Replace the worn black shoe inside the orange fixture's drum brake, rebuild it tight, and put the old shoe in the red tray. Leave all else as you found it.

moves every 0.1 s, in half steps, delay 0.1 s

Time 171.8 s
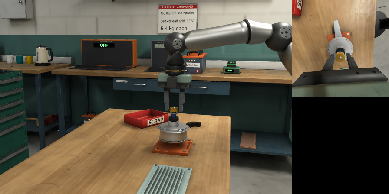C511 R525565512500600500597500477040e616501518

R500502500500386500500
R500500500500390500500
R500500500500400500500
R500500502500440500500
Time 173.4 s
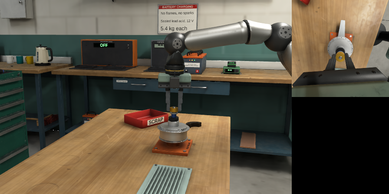C511 R525565512500600500598500481028e615501518

R502502500502616500500
R502502500502614500500
R502502500500614500500e500496484
R502502500500616500500
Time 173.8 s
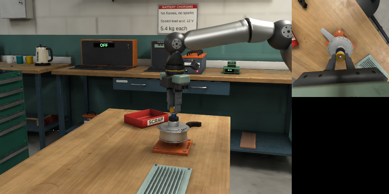C511 R525565512500600500547500412028e616499513

R502502500500616500500
R502502500500616500500
R502502500500616500500
R502502500500614500500
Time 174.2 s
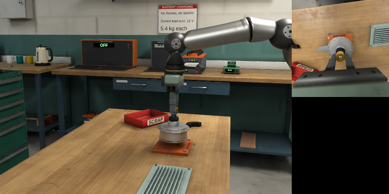C511 R525565512500600500461500408028e615498508

R502502500500614500500
R502502500500616500500
R502502500500616500500
R502502500500616500500
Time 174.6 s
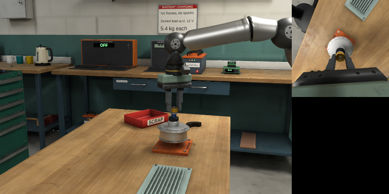C511 R525565512500600500404500472028e615497504

R502502500500614500500
R500502500500614500500e500500490
R500502500500614500500
R500502500500612500500
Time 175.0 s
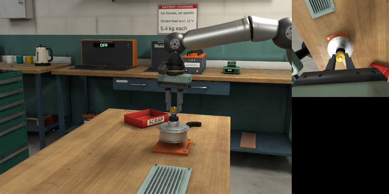C511 R525565512500600500417500556028e615497500

R500502500500600500500
R500502500500560500500
R500502500500520500500
R500502500500504500500
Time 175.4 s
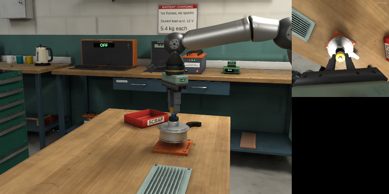C511 R525565512500600500462500593028e614497497

hold
R500502500500500500512
hold
hold
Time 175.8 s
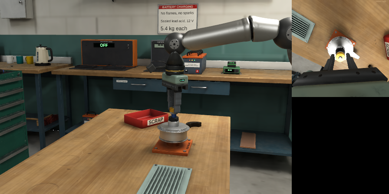C511 R525565512500600500463500593040e614497497

hold
R500500500500492500500
R500500500500454500500
R500500500500412500500
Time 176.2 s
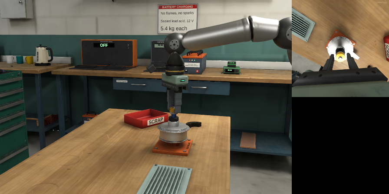C511 R525565512500600500457500590040e614497497

R500500500500392500500
R500500500500388500500
R500500500500386500500
R500500500500384500500
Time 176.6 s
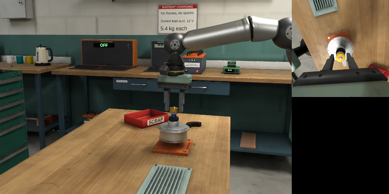C511 R525565512500600500405500530040e615497500

R500500500500384500500
R500500500500386500500
R500500500500386500500
R500500500500384500500e500504526
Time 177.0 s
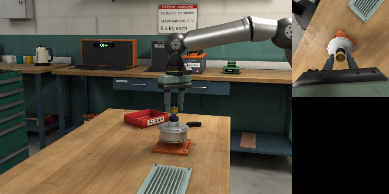C511 R525565512500600500416500445040e615497504

R500500500500386500500
R500500502500386500500
R500500500500384498500
R500500500500384498500
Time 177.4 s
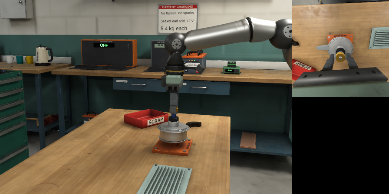C511 R525565512500600500490500401040e616498509

R500500500500386500500
R500498500500386500500
R500500500500384500500
R500500500500384500500
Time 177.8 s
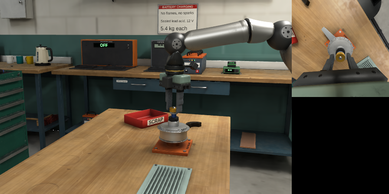C511 R525565512500600500570500429040e615499513

R500500500500386500500e500508528
R500500500500386500500
R500500500500384500500
R500500498500386500500
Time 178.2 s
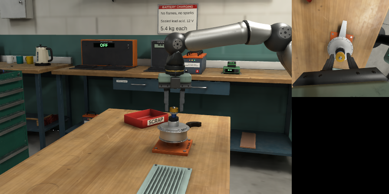C511 R525565512500600500600500498040e615501519

R500500500500390500500
R500500500500400500500
R500500500500438500500
R500500500500480500460
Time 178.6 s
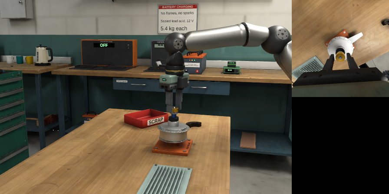C511 R525565512500600500564500577040e615503524

hold
hold
hold
R500500500500508500500
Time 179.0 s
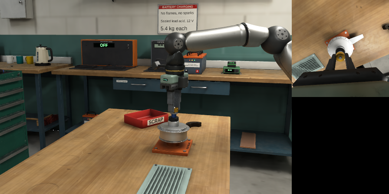C511 R525565512500600500561500579028e615503524

R500500500500544500500
R500502500500586500500e502494486
R500502500500606500500
R500502500500614500500
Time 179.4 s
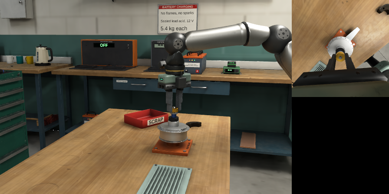C511 R525565512500600500589500545028e615503523

R500502502500616500500
R500502502500616500500
R502502502500614500500
R502502500500614500500
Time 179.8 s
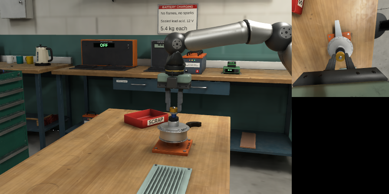C511 R525565512500600500591500459028e615500517

R502502500500616500500
R502502500500616500500
R502502500500614500500
R502502500500616500500
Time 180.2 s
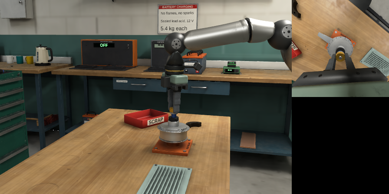C511 R525565512500600500537500407028e615499512

R502502500500616500500e500496486
R502502500500614500500
R502502500500614500500
R502502500500616500500
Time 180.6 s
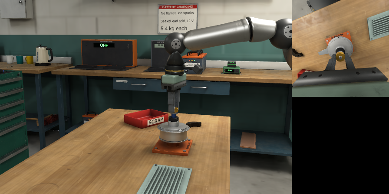C511 R525565512500600500442500418028e615498508

R502502498500616500500
R502502498500616500500
R502502498500616500500
R502502498500614500500
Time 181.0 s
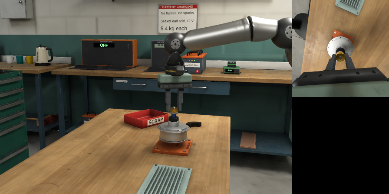C511 R525565512500600500400500493028e615497503

R500502498498616500500
R500502500498618500500
R502502500500614500500
R500502500500602500500
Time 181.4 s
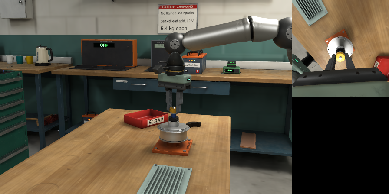C511 R525565512500600500431500572030e614497499

R500502500500564500500
hold
hold
hold
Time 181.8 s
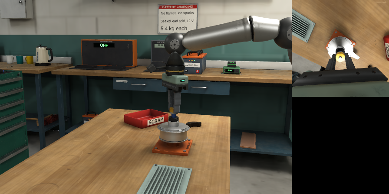C511 R525565512500600500462500593028e614497497

R500502500500514500500
R500502500500524500500
R500502500500518500500
hold
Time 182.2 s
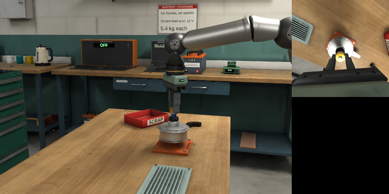C511 R525565512500600500470500596029e614497496

hold
R500502500500504500513
hold
hold
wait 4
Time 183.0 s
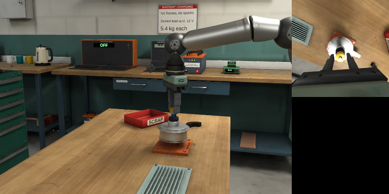C511 R525566512500600500472500596041e614497496

hold
R500494500
R500476500
R502458502
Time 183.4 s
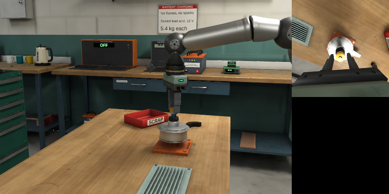C511 R525565512500600500473500596041e614497496

R506460513
R513474532500500500496
R522496556500500502500e520490525
R531514576497498506500
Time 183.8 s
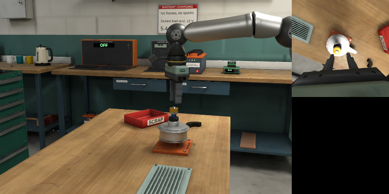C511 R527557517499600500473500596037e616496497

R534524584497498510500
R534532584496498512500
R532536584496496512500
R530540583496496514500
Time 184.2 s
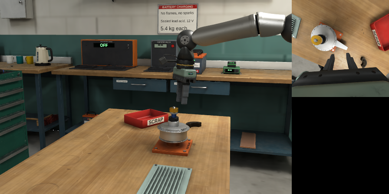C511 R535564535492600497471500596037e623493503

R532542582496496514500
R532542582496496514500
R530546581496496514500
R530548580496496514500
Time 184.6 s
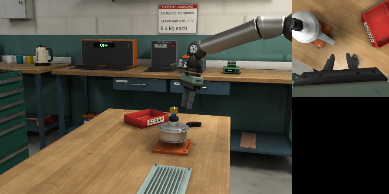C511 R542573553482598493468500595037e627492510

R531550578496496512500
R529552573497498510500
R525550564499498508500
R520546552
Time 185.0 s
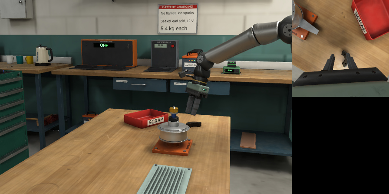C511 R549584570474596490466500594037e627494518

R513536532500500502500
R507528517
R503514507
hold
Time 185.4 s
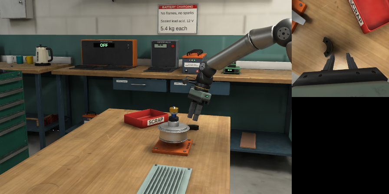C511 R552592576472596490465500594037e626497524

hold
hold
R500500500
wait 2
R494490485
R487482468
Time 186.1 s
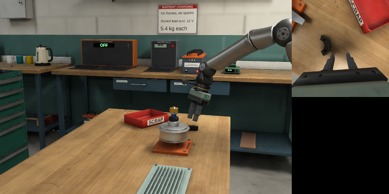C511 R552592576472596490465500594037e625497524

R478486446500502500500
R475496438500504500500
R480510448
R490518472500502500500
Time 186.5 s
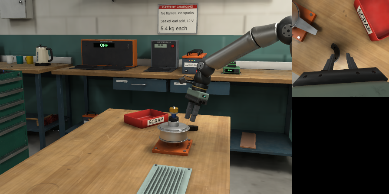C511 R547589564472596491467500594037e626495518

R496514489
hold
hold
hold
hold
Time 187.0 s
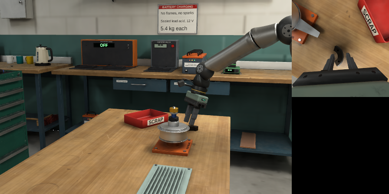C511 R546592562472596491468500595037e625495517

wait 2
R500516500
R500530500
R500530500
R500522500
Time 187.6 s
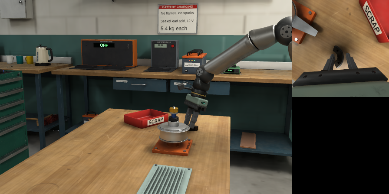C511 R546596562472596491467500595037e624496518

R500512500
hold
hold
R500500500500500500463
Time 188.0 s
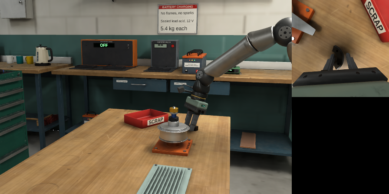C511 R546598562472596491468500595037e623496519

hold
hold
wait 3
R500490500
R496478501
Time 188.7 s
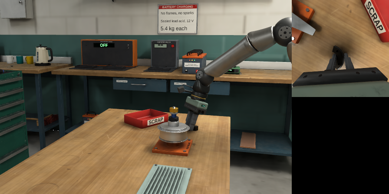C511 R546598562472596491468500595025e623496519

R482460509500504500500
R464448521500510500500
R446450534500518500500
R431460542500528500500
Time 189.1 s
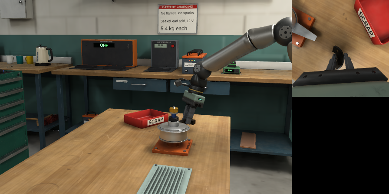C511 R542590565472596492471500596025e623496518

R427472541500532500500
R431480540500534502500
R435486541500536502500
R435488541500534500500
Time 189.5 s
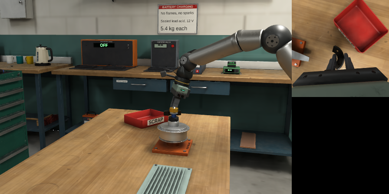C511 R527583574471596498494500600025e612504520

R431492542502534500500
R426496545502532500500
R427504543500526502500
R435512539500518502500
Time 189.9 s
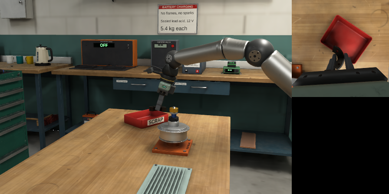C511 R512581583472596506520500598025e599517525

R458516526502510502500
R478518513
R493508505
R498502502500500500500
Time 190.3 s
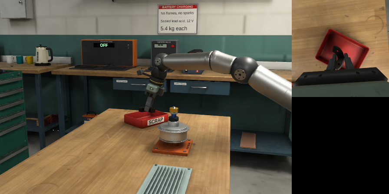C511 R502585590472595509529500596025e591531531

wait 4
R500500500
hold
hold
R500516500
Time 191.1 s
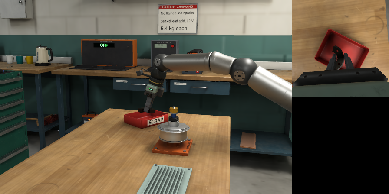C511 R501585590472595509529500596025e591532531

R500532500
R498540500
R500538500
R500532500
